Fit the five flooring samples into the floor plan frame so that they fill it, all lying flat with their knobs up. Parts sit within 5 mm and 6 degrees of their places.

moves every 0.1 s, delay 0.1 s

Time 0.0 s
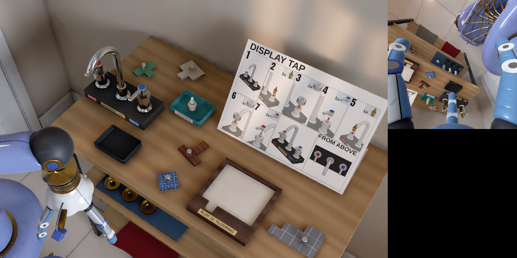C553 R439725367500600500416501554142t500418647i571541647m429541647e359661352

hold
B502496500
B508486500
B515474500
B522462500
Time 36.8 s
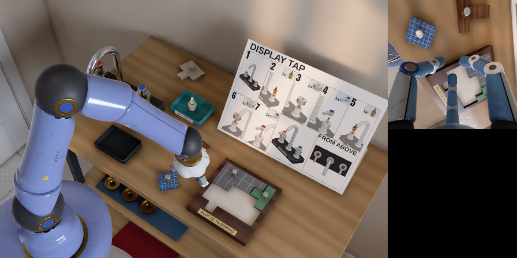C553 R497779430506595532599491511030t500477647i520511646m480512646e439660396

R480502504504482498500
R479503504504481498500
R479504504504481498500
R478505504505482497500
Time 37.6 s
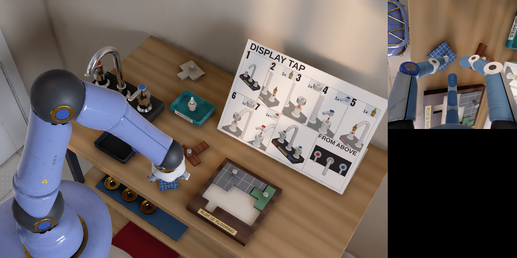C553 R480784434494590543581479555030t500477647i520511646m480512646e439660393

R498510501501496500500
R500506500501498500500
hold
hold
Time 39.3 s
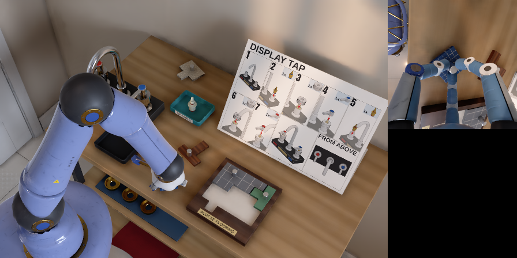C553 R479795434494590543579479557012t500487644i512507645m488507644e450665395

R500500500t500510495i486493492m513493492
Rt500512494i484491490m515491491
Rm516491490
hold
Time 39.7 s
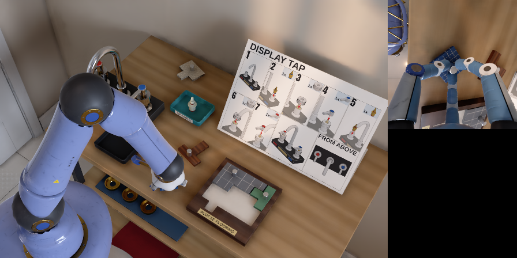C553 R479795434494590543579479557011t500488644i512507644m488507644e450665395

hold
R500497500m515491491
R500494500
R500490500
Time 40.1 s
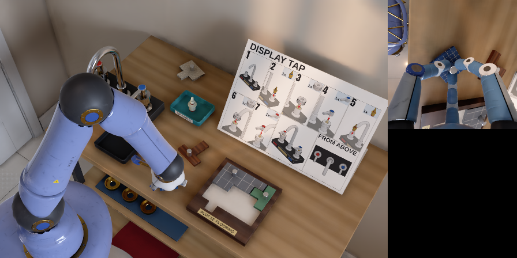C553 R479794434494590543579479557010t500488644i511506644m488507644e448664395

R500487500
R500487500
R500490500t500514492i483491489m518490488
R500494500t500516491i480489487m521489486
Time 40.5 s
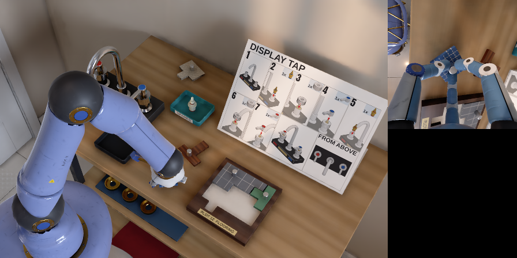C553 R479789434494590543579478557010t500488644i511506644m488507644e444662394

Rt500518489i478488484m523487483
hold
hold
R504493498500502500500i479488485
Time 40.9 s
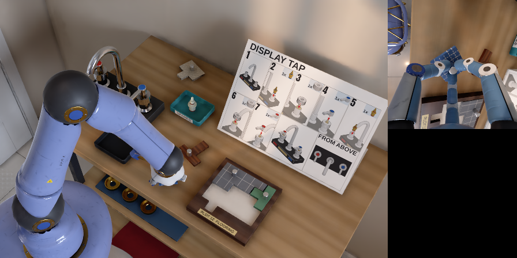C553 R479788434494590543579479557009t500488644i511506644m488507644e443662394

R510485496500505500500
R520483490499508499500
R530485485498511499500
R539488481498514500500
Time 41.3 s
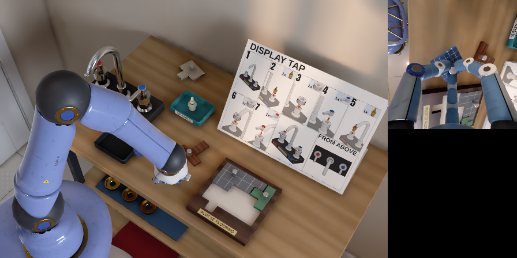C553 R486783431498591542584478550009t500488644i511507644m488507644e440660392

R544491478497517500500
R547494477497518500500
R546497478497519500500
R546500478497519500500
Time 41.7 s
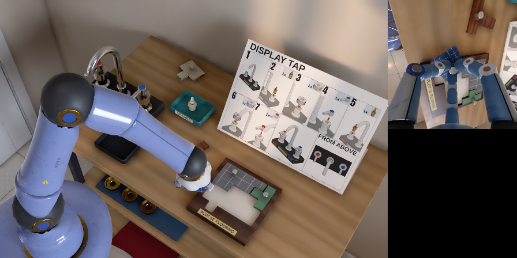C553 R505779422507592538594481529009t500488644i511507644m488507644e445662392

R547501478497519500500
R547503478497518500500e522514510
R545506478497517500500e524516511
R537511482498514500500
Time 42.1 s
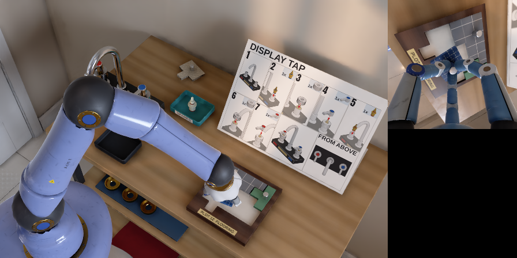C553 R525781412515594531598483504009t500488644i511507644m488507644e455668396

R527515487498510499500
R515516493499506499500
R505514498
R500508500500501499500
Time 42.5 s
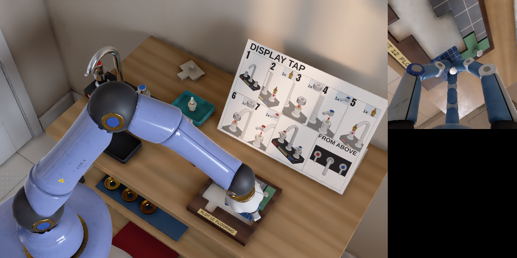C553 R535787407519594527598483492009t500488644i511507644m488507644e462673397

hold
hold
hold
R500501499499500501500
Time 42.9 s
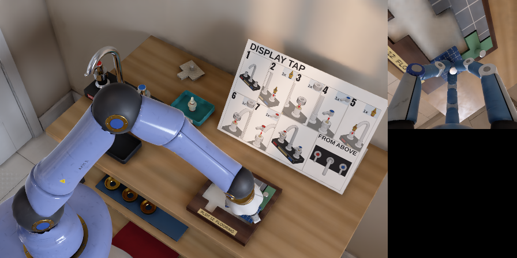C553 R534788407519594527598483491009t500488644i511507644m488507644e463673397

R500503499498500502500
R500505500
R500505500499499500500
R500505500
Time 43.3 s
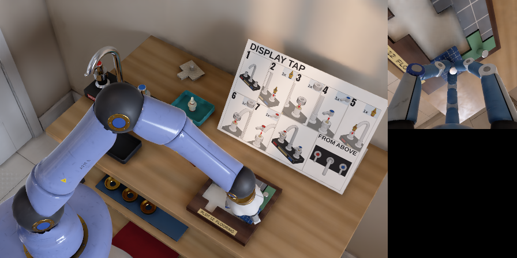C553 R534790407518595525598484492009t500488644i511507644m488507644e464675398

R500504500
R500503498t499517489i480488486m524487483
R501501496
R501501497
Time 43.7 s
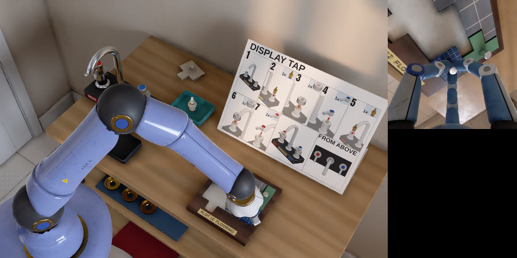C553 R534792406518595525598484492009t500488644i511507644m488507644e465675398

hold
R500501499
R500502500t499513492i484491490m518490488
Rt500505498i494497497m507497497
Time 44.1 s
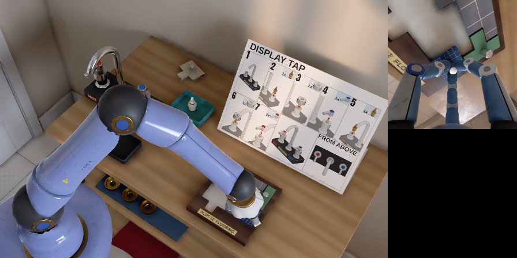C553 R534792406518595525598484492009t500488644i511506644m488507644e465676398

Rt500499500i501500500m499500500
Rt500499500i501501500m499501500
Rt500498500i501501500m499501500
Rm499501500
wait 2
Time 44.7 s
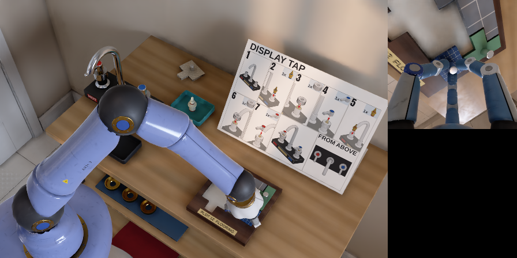C553 R535792406518595525598484492015t500485644i513508644m486508645e465676398

Rt500498500i501501500m499501500
R500498500t500492501i506504501m495503501
R500497500t500489501i507504501m494503501
Rt500491502i507504502m494503502
Rt500496501m496502501
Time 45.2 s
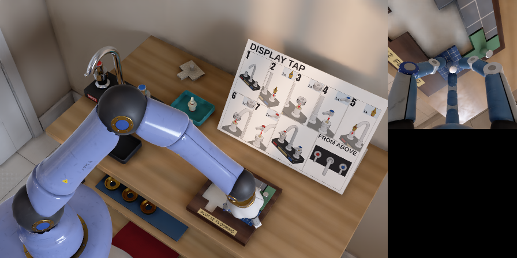C553 R535792406518595525598484492030t500476646i519512645m481511646e465675398

hold
Rt500500501
R500499500m499501500
R500491500500499500500t500499501
R499483502500497500500t500502500i499499500m501499500
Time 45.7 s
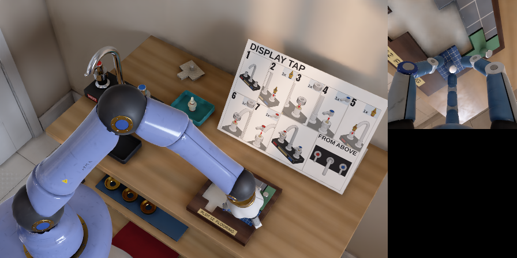C553 R534791406517595525598484492034t500475647i521513646m479512646e464675398

R493479508501493499500t500504499i496497499m504497499
R487479516502488497500t500502500i499499500m501499500
R482484522503485496500t500504499i496498499m504498499
R479490524504484495500t500499501i501501501m499501501
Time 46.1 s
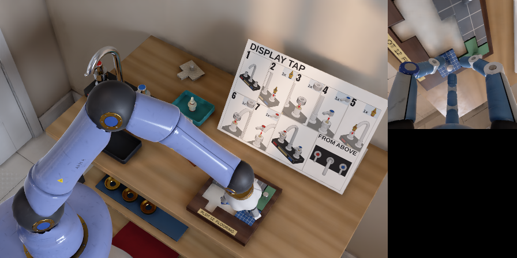C553 R531782411517594529598481505029t500478646i519511646m481511646e457669396

R479494524505484494500
R480495523506484493500i502501501
R481497523506484493500t500499500
R481498522506483494500
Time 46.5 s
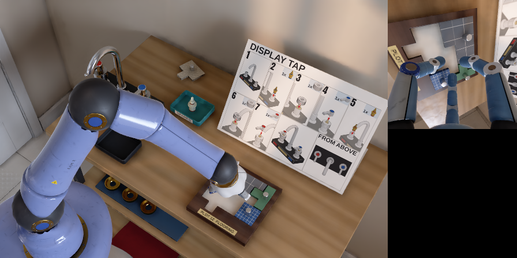C553 R522780421518590540592470525030t500477647i520512647m480511647e452666392

R481498523505482496500
R481498524503482497500
R481499524500483498500
R481500524498482500500
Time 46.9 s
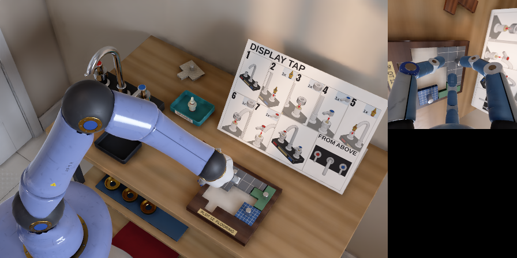C553 R513779433511587548579463548031t500477647i520512647m480512647e451665392

R482500524495482501500
R483501524494483501500
R482501524493484501500
R482502524493483502500
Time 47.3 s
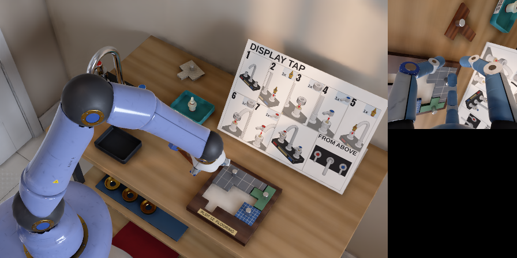C553 R505779443499591542564468570031t500477647i520512647m480512647e450665397

R480504526493483501500
R480506526494483500500
R481509524496485500500
R485511520498488500500
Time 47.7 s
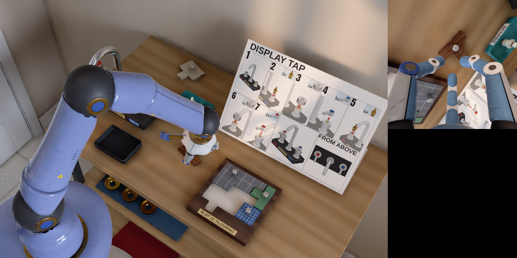C553 R496782454489594533545476586031t500477647i520512647m480512647e450667405

R491513512500492500500
R497512504500496500500
R500507500500498500500
R500502500
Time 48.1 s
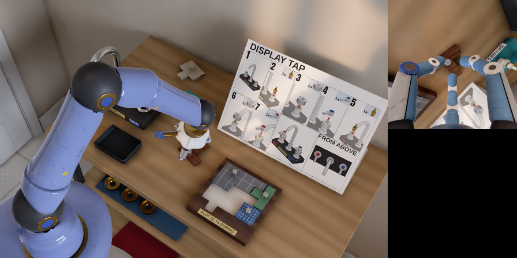C553 R494787457486594531538476589031t500477647i520512647m480512647e453670407

hold
hold
R501504501500502500500
R502508502
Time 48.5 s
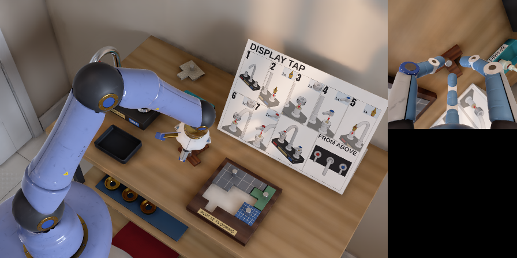C553 R494787457486594531538476589031t500477647i520512647m480512647e453670407

R502512502500502500500
R501513500t500504500i497498500m503498500
R500512499t500506500i495497500m505497500
R500510500t500503500i498498500m503499500
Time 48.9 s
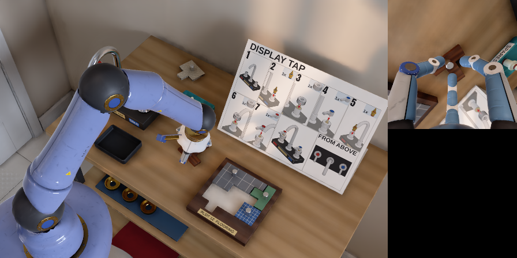C553 R495792457487594531540476588028t500478647i519511647m481511647e456673409

R500507500t500506497i492495496m508495496
R500504500t500501500i498499500m502499500
hold
Rt500499501i502501501m499501501
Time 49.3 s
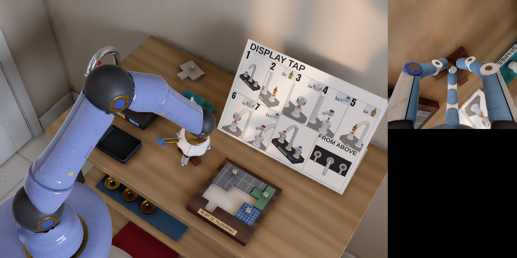C553 R494795457487594532541476588018t500482647i515508646m485509647e457674409

Rt500505498i494497497m506496497
Rt500513494i484491491m516491491
Rt500502501i497498501m503498501
Rt500504498i496498498m504497498
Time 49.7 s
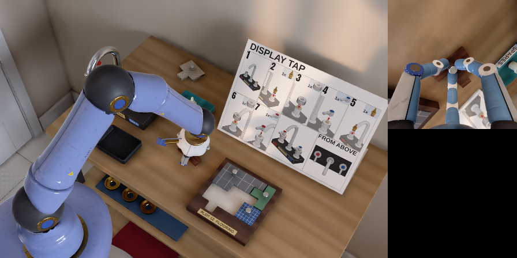C553 R494795457487594532541476588013t500485647i512506646m488507646e457673409

Rt500513493i486493491m514491491
R500501500t500521487i476487481m525485480
Rt500522487i476487482
Ri476489483m522486483
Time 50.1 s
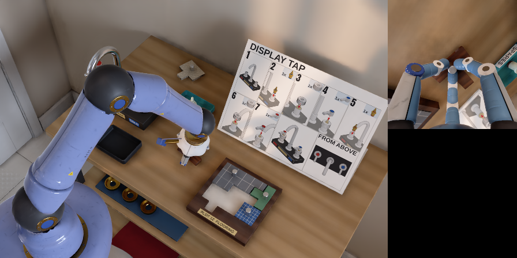C553 R494795457487594531541476588010t500485646i512504644m490507644e457674409

Rm521485484
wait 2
R500497500
R500493500
R500490500
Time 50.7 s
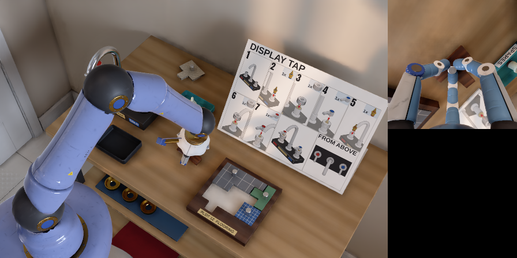C553 R494794457487594531541476588009t500486645i511504644m490507644e456673409

R500487500t500520488i476491484m521484484
R500487500
R500490500
R500494500
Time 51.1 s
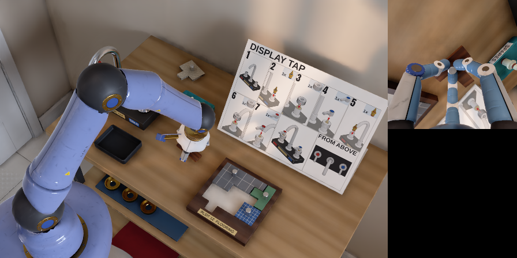C553 R495788457487594531541476588009t500487645i510505644m489507645e454671408

R500498500
hold
hold
R500497500500503500500e495498502
R501494499500507500500i477491484m522483482
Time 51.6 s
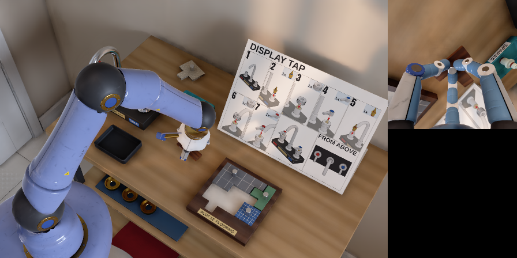C553 R495788457488594532543476587009t500487645i510505644m489507645e453670408

R502491497500511500500
R504489495500514500500
R507490493499516500500
R509492492499518500500
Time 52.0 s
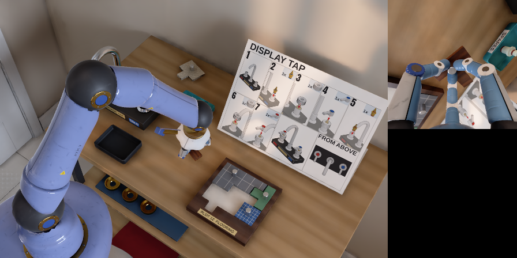C553 R497783455495594533561477576009t500487645i510505644m489506645e449667407

R509494491499519500500
R508495491499519501500
R509495491499519501500
R509496491499519500500
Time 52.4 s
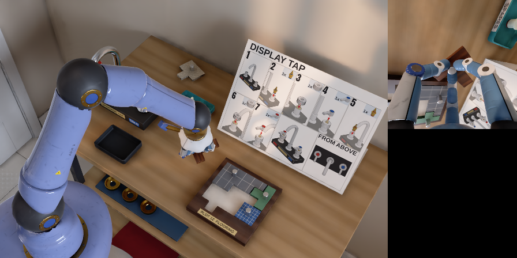C553 R501781451503595532580479556009t500487645i510505644m489506645e446666406

R509497492499519500500
R508497492499519501500
R508498492499519501500
R508498492499520500500i477492485
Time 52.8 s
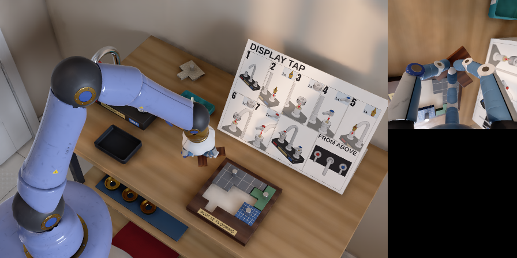C553 R504781448509595529591480535009t500487645i510505644m489506645e443665406

R508498492499519500500
R508498492500519501500
R508499492500519501500
R508499493499519501500
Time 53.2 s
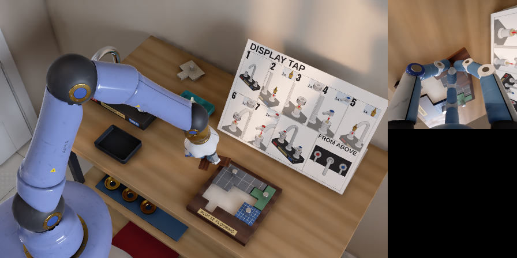C553 R508780444516595525598481508009t500487645i508507644m488505645e441664408

R508499493499519501500t500515492i486493492m518488488
R508499493500520501500
R508499492500519500500t500517490i484491490m522488485
R508499492500519500500t500515491i486492491m519489487
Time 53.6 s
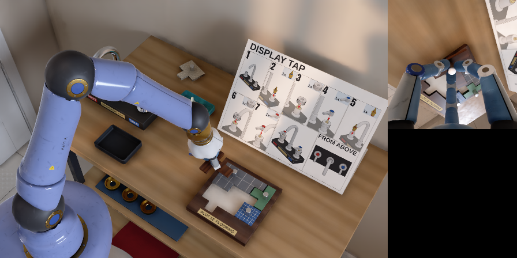C553 R512780440522596519596483477009t500487645i508507644m487505645e440665411

R508499493500519501500t500514492i488493492m518490488
R508499493500519501500t500515492i487492492m519489488
R508500493500519501500t500517490i484490489m522488485
R508500493500519501500t499515491i486491490m521489486
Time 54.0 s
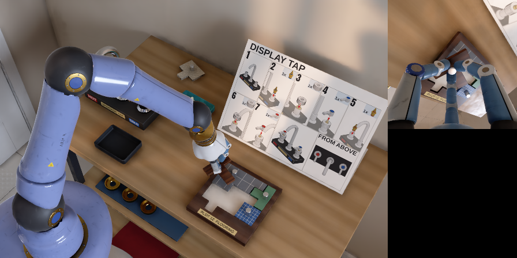C553 R515780437524596513587484454009t500487645i508507644m487505645e439666415

R509500493500519501500i487491491m520490487
R509500493500519501500t499517490i484490489m522488485
R508500492500519501500t499515491i486491490m521489486e498508517
R508500492500519500500t499513493i488492493m519490489
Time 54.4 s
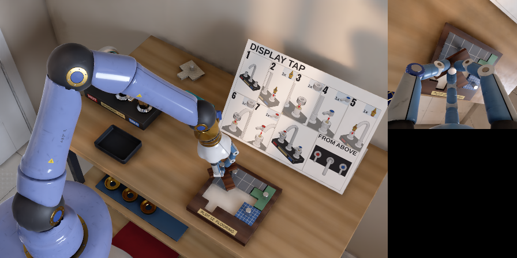C553 R519780434525597506569486429009t500487645i509507644m487505645e439669421

R508501493500519500500t499515491i486490490m521489486
R509500492500519501500t499513492i488492492m519491488
R509500492501519501500t499514492i487491491m520490487
R509501492501519500500t499513492i488492492m519491488
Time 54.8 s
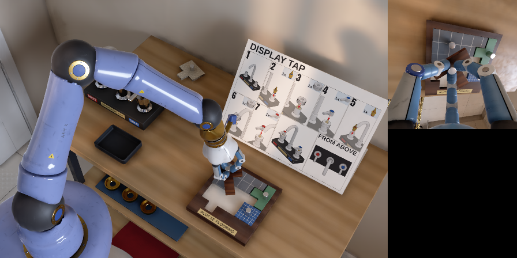C553 R522780431525597500549488414010t500487645i509506644m488506645e439673427

R509501492500519500500t499515492i486491491m520490487
R510501492500519500500t499513493i488492492m518490488
R510502492501519500500t499513493
R509502491501519501500t499514492i486491491m519489487
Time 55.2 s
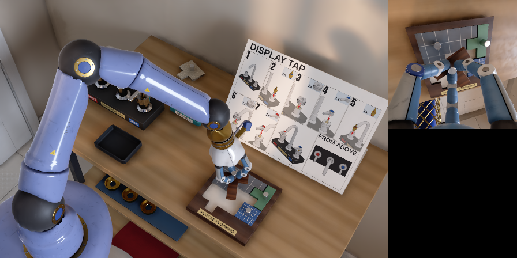C553 R526781427523597494523489403010t500487645i510506644m488506645e442678432

R510502491501519500500t499514492
R511504491501519500500t499514492
R510505490501519500500t499517491i483490489m522488485
R510507491501519500500t499519489i481488486m524487482
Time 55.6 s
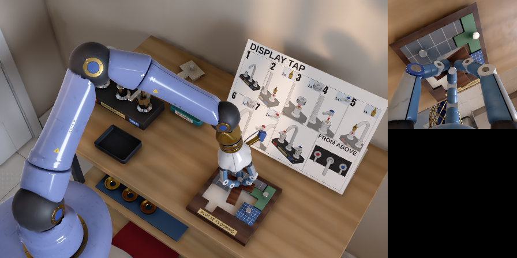C553 R531782423520597490495490401009t500487645i510506644m488506645e446684436

R507508494501516500500t499520488i480487485m525486481
R504509497501513500500t499519488
R501510499500508500500t499519488
R500510500500504500500
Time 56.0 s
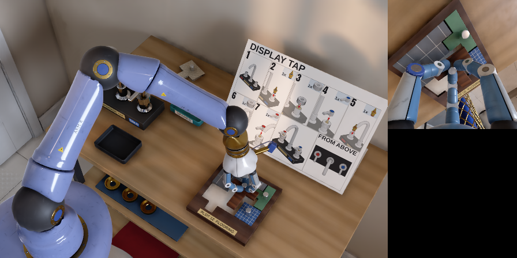C553 R533786421518598487476491403009t500487645i510506644m489507644e449689439

R500506500
Rt499519489
Rt499519489i479488486
Rt499519489
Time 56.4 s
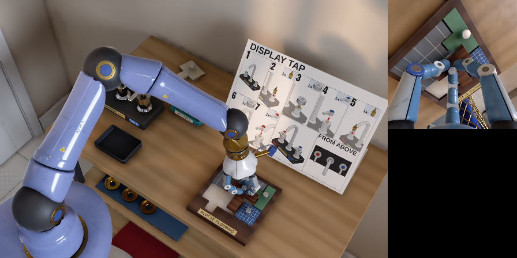C553 R533788421518598487475491404009t500487645i510505644m489507644e450690439

Rt499519488i479489485
R500501500500499501500t499519488
R500503499499498502500t499519488
R500505499t499519489
R500506500t499519489
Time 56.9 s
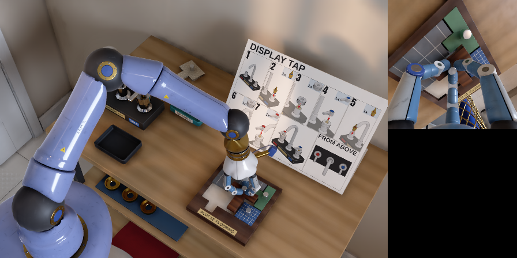C553 R533790421516598486477490403009t500487644i510506644m489507644e451691439

R500506500t499519489
R501504500t499519488m524484481
R503502500t499519488
R504501501t499519489
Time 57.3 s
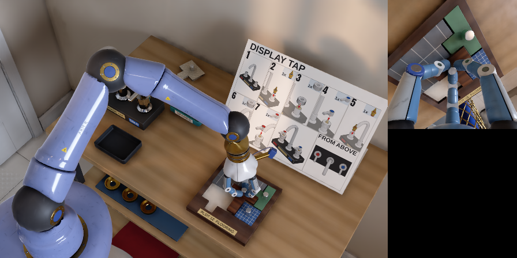C553 R533791421516598486477490403009t500487644i510506644m489507644e452692439

R504502501t499519489
Rt499519489i480489486m524484482
R502502501t499518489
R501502501t499514492i484491490m519487487
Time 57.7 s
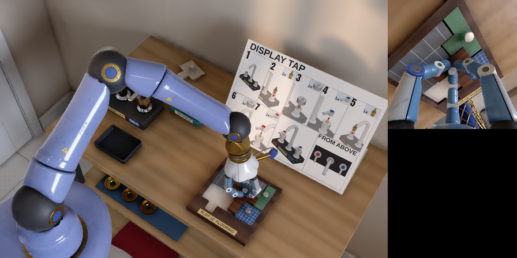C553 R533792421516598486477490403009t500487644i510506644m489507644e452692439

Rt500505497i494497497m507495496
Rt500499500i500501500m499500500
Rt500499500i501500500m499500500
Rt500498500i502500500m499500500
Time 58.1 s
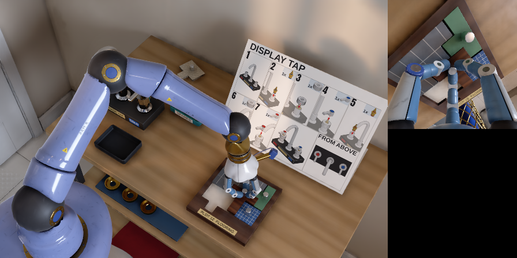C553 R533792421516598486477490403013t500486645i511507645m486509645e452692439

R501501500t500498500i502500500m500500499
hold
R500500500
Rt500498500i502501500m500500499
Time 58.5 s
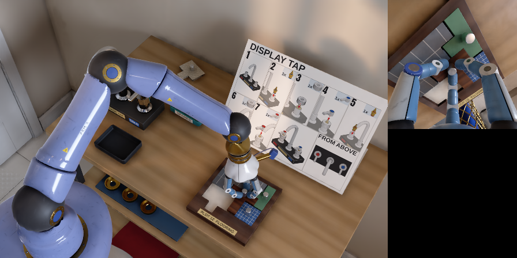C553 R534792421516598486477490403016t500484645i512507645m485509645e452693439

R500498500t500494501i506504501m495502501
R500497500t500493501i507504501m493503501
R500498500i507504502m493503502
Rt500497501m497502501
Rt500498501
